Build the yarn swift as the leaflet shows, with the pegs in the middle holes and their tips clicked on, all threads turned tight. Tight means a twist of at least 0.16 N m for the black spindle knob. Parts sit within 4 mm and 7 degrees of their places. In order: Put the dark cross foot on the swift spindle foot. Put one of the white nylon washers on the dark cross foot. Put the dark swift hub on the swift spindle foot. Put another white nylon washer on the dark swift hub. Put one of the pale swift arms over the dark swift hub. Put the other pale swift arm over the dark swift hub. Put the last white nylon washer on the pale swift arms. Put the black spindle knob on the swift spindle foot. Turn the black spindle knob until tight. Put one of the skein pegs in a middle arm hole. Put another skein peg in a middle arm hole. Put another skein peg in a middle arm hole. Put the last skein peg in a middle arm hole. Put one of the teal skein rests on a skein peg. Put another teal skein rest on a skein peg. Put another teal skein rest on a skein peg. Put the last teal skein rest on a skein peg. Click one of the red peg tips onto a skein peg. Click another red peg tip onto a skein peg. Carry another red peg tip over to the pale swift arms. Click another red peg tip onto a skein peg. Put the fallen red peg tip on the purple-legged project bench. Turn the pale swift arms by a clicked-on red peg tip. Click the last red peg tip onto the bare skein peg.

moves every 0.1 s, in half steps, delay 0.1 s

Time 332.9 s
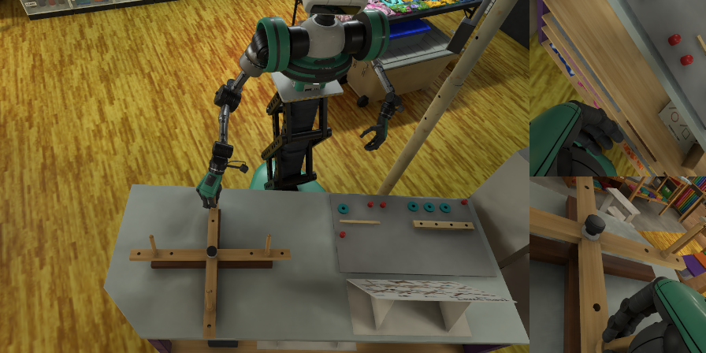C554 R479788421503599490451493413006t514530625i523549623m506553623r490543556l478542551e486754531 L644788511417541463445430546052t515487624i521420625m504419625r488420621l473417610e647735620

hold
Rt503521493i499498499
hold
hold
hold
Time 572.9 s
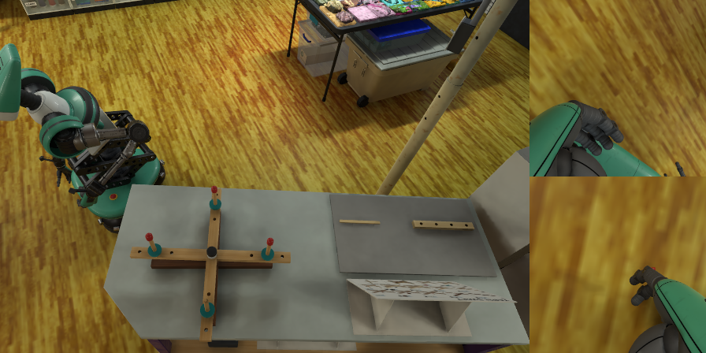C554 R208996577495569428499572570096t512486622i522629607m503611620r488631604l463600603e247871615 L298894493436542564512423563052t515487624i521420625m504419625r488420621l473417610e381812533

Rm500496501l502496502
Rm500497501l501496502
Rm500497501l501496502
Rm500497501l501496502
Rm500497501l501496501
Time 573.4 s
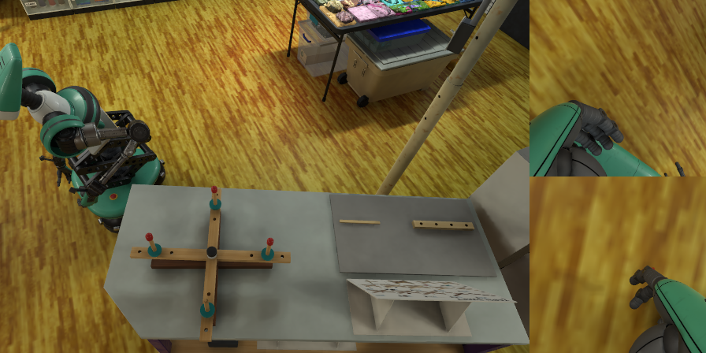C554 R208996578495569428499572569096t512487622i522629607m503606622r488631604l465594606e248871615 L298894494436542564512423563052t515487624i521420625m504419625r488420621l473417610e381812533

Rm500497501l502496501
Rm500497501l502496501
Rm500496501l502496501
Rt504495499m501497501l503498501
Rt503503502m501495501l500495501
Rt500501500m500497501l500495501
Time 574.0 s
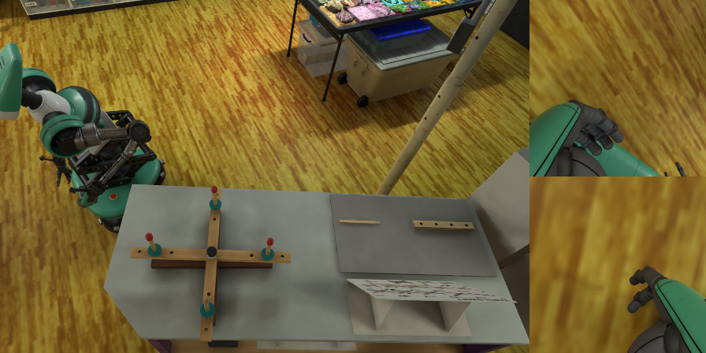C554 R208996578495569428499572569096t515485622i522629607m504600624r488631604l468588607e248871615 L298894494436542564512423563052t515487624i521420625m504419625r488420621l473417610e381812533

Rt498503501m499497501l499495501
Rt498503500m499497501l501495501
Rt499503500m500497501l501495501
Rt500502500m500497501l501496500
Rt500502500m500497501l501496500
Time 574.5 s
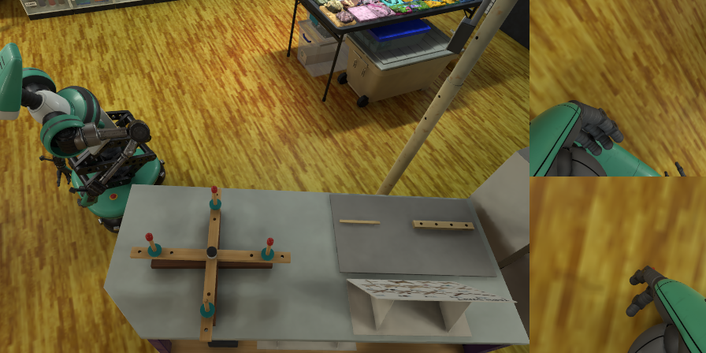C554 R208996578495569428499572569096t513491623i522629607m503594625r488631604l468579609e248871615 L298894494436542564512423563052t515487624i521420625m504419625r488420621l473417610e381812533

Rt500501500m500496501l502496500
Rm500496500l502496500
Rt500501500m500496500l501496500
Rt500503500m500496500l501497500
Rt501504501l501497500
R498500501500502500500t501505501m500497501
R497502503500510500500t501505501m500497501l501497500
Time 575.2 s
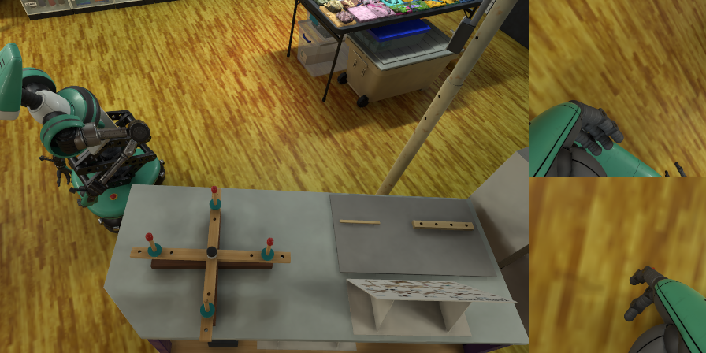C554 R208996578495569428499572569096t513495623i522629607m503588626r488631604l471573609e248871615 L298894494436542564512423563052t515487624i521420625m504419625r488420621l473417610e381812533

R495504507500520500500m500496501
R492504512500530500500t500503500m500496500l501498500
R488506516500536500500t500503500m500495500l501498500
R488508516499540498500m501495500l501498500
R487508519499540498500l501498500
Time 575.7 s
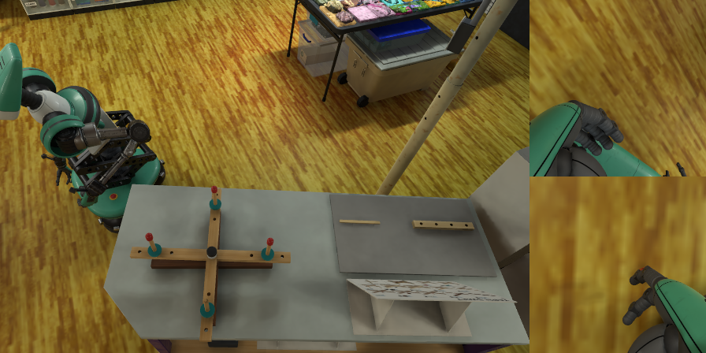C554 R206998580480569431515572568090t514501624i522629607m503582627r488631604l472570609e250872612 L298894494436542564512423563052t515487624i521420625m504419625r488420621l473417610e381812533

R490506519500540500500t500501500m500496500l500498500
R493506522502540499500m500496500
R493508522502540499500m500496500
R491508524500538500500m500496500
R493508522500538500500t500501500m500496499
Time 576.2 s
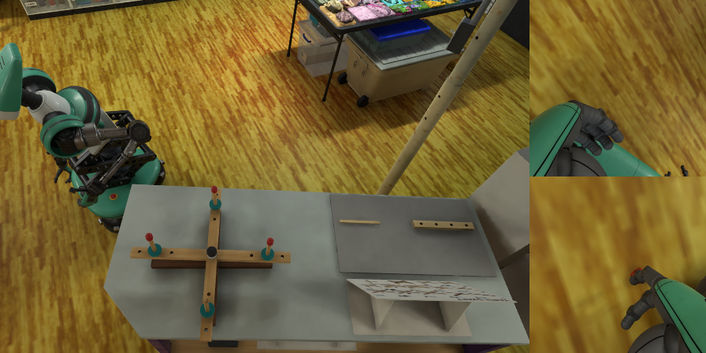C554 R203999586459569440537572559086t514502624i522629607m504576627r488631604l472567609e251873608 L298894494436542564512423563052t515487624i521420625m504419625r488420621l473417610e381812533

R494506521500536500500m500496499
R499506517500526500500t500501500m500496499
R498502513500516500500t501502500m500497500
R500500506500508500500m500497500
R498500501t501502500m500497500
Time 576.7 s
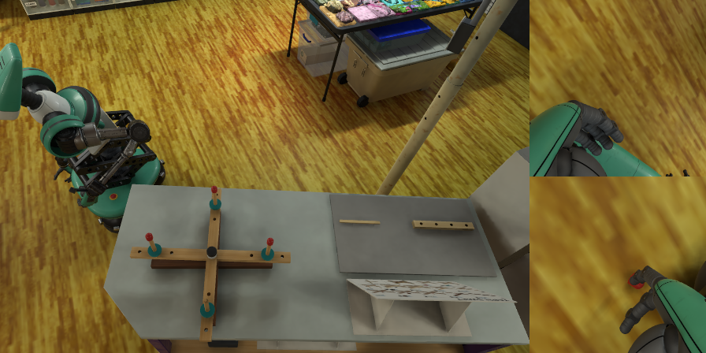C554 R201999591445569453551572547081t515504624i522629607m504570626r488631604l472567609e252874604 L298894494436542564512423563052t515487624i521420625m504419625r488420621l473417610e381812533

Rt500502500m500496499
Rm500496499
hold
R502506499501498502500
R502510499501496502500
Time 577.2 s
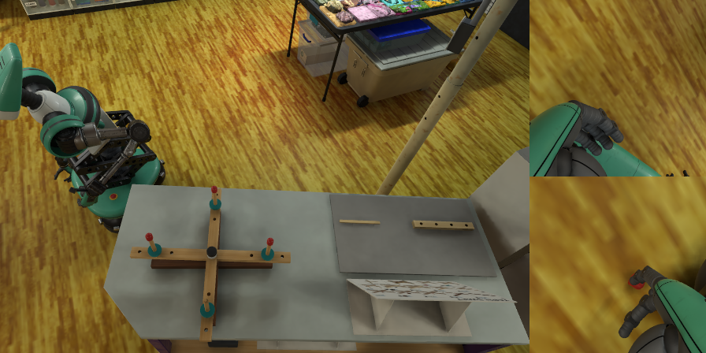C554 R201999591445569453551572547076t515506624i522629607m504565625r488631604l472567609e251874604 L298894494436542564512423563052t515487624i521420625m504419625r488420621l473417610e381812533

R502514499501496502500
R500514500
R500514500
R500512503
R500512503
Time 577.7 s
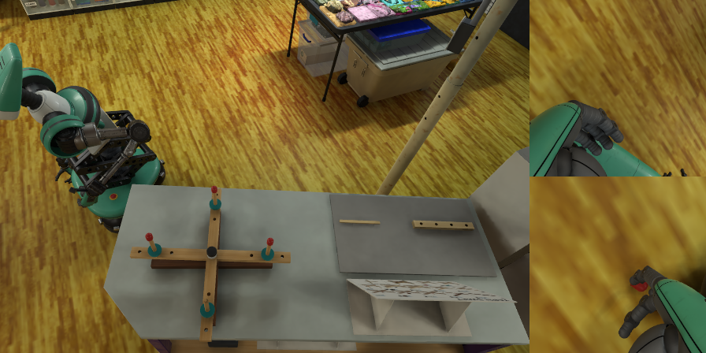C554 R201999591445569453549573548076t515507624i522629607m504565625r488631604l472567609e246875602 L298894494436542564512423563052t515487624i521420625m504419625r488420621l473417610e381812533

R500510500
R500508500
R500506500
R500506500
R500506500
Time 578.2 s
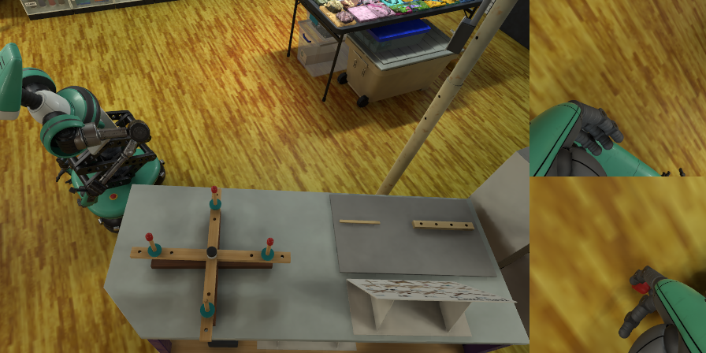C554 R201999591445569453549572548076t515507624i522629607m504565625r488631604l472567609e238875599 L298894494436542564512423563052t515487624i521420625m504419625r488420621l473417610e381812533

hold
R498502501
R498502501e478500490
R498502501e475498487
hold
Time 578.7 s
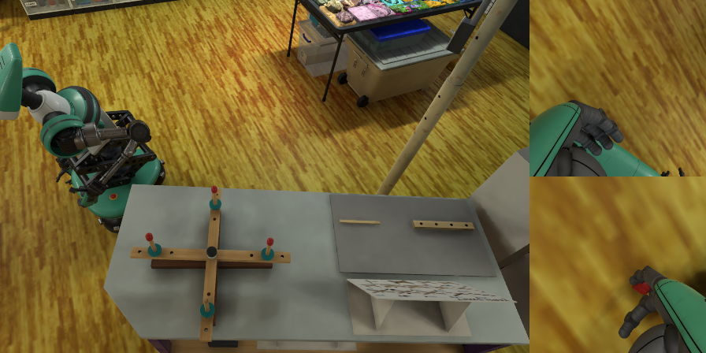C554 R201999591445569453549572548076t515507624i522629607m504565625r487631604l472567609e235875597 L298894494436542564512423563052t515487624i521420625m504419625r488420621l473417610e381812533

hold
hold
hold
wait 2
Re511500509
R500498500
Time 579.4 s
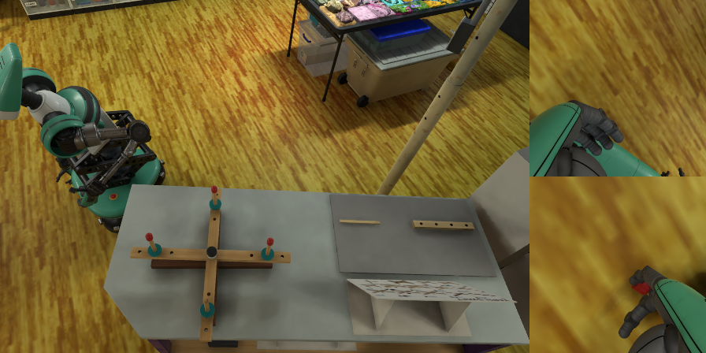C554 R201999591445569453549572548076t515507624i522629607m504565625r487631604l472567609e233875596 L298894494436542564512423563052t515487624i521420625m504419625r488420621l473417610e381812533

R502496499
R500492497e527500519
R502492499e534500523
R503494503
R499492498
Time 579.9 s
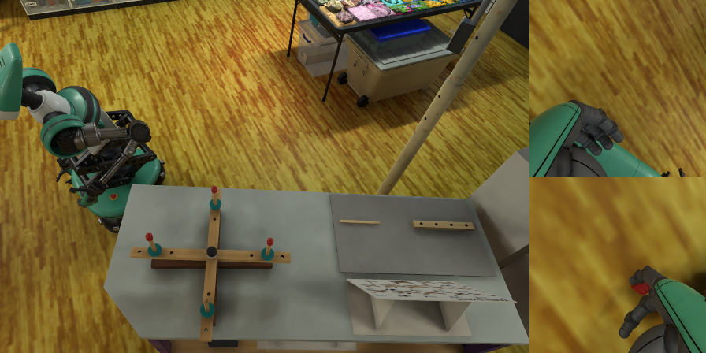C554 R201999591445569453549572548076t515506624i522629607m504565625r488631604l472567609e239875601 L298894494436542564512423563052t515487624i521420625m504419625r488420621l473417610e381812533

R500492500
R500492500
R500494500
R500496500
R500498500
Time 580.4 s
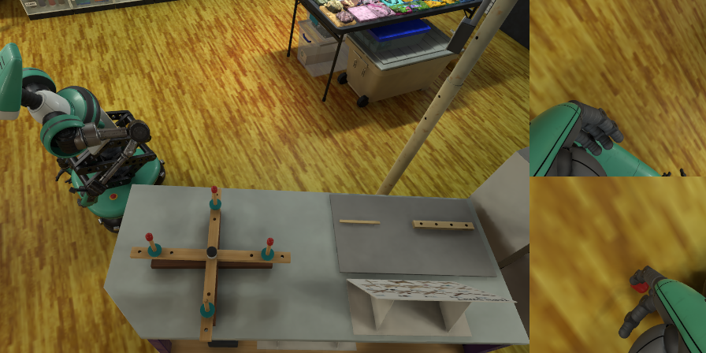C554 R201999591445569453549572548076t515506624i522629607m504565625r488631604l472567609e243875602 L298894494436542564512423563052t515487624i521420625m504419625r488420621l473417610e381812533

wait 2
R504500499
R509500498 B502497500
R514500495 B504493500
R517500493 B506490500
R522500491 B506490500
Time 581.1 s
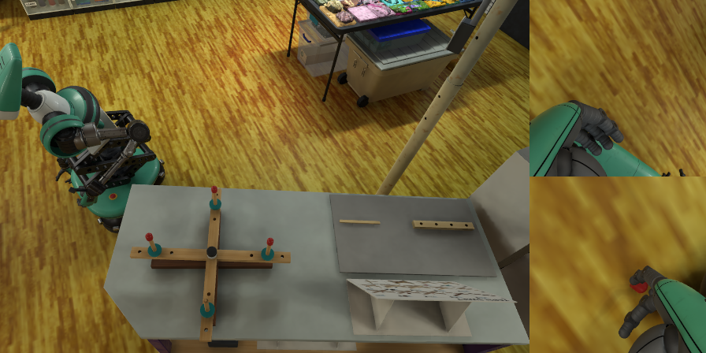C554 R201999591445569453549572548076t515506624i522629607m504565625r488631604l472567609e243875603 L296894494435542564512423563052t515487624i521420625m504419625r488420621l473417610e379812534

R519498494 B506492500
R513498497 B504495500
R509500498
hold
hold
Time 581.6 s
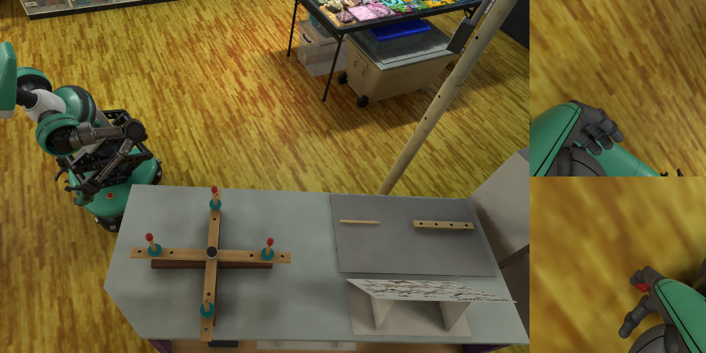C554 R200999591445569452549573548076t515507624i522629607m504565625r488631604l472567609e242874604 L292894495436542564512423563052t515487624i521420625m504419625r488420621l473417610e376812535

hold
hold
R497498500500500500500
R493494501
R490492501
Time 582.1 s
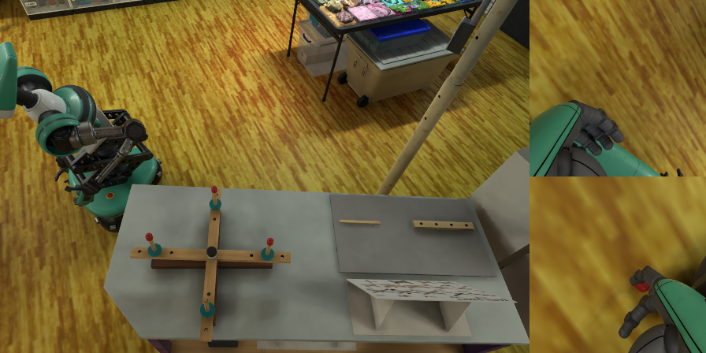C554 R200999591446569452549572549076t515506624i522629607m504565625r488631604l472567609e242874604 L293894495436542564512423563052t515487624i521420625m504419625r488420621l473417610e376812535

R493492501
R494494502
hold
hold
hold
R500500500500504500500
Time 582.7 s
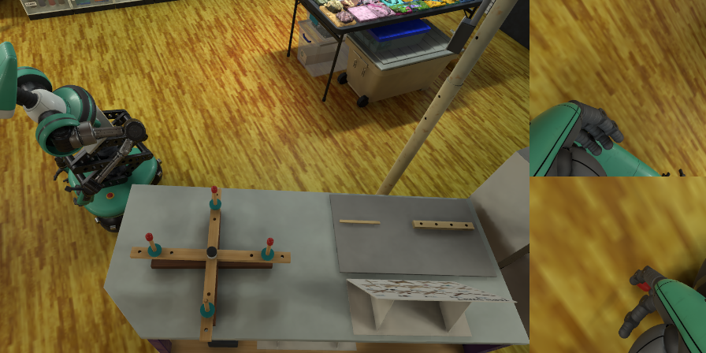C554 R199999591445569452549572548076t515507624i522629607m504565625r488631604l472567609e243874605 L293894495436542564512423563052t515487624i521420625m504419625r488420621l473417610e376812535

R501500504500512500500
R502502509499520498500
R501502510499522498500
R501502510499522498500
R502502509499520498500
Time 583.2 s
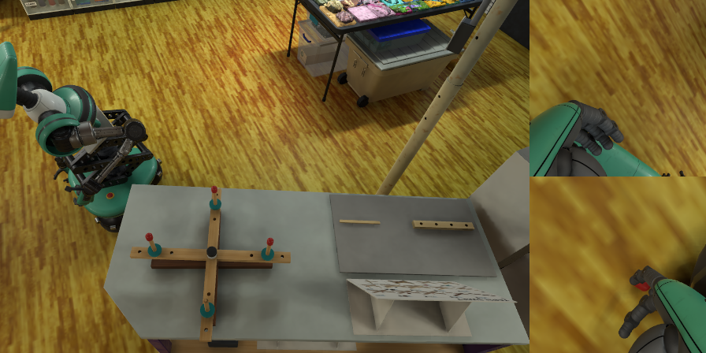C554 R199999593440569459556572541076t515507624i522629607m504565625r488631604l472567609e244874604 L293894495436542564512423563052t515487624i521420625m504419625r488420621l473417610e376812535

R502502511499520498500
R501504507499516498500
R501508504
R498510501
R498510501
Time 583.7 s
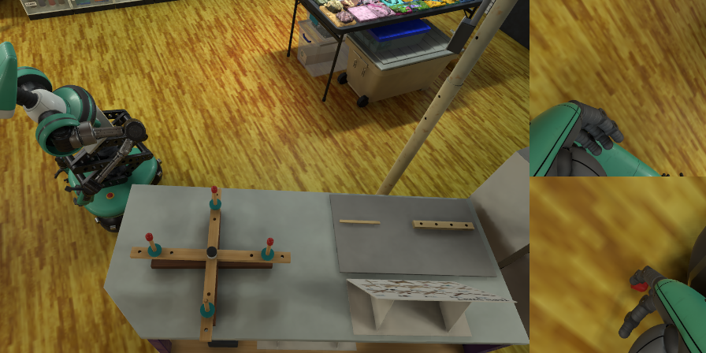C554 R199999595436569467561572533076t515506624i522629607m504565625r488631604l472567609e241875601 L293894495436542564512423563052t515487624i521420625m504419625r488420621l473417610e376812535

R500508500
R500508500
R500508500
R498506501
R501504502
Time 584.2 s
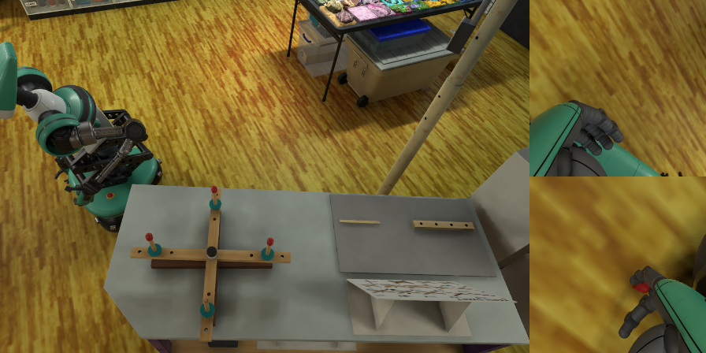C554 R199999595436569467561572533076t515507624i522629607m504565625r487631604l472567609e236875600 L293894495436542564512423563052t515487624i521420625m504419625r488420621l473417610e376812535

R500504500
R502504499
R498504501e472500490
Re472498487
R498502501e473498484
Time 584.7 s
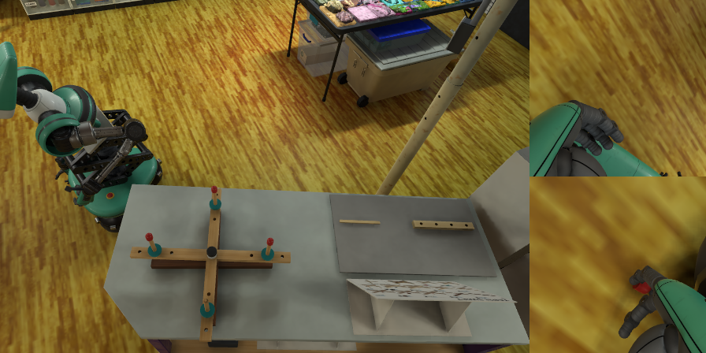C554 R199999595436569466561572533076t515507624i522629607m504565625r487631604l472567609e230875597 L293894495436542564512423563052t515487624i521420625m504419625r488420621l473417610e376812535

Re481498487
hold
hold
hold
hold
hold
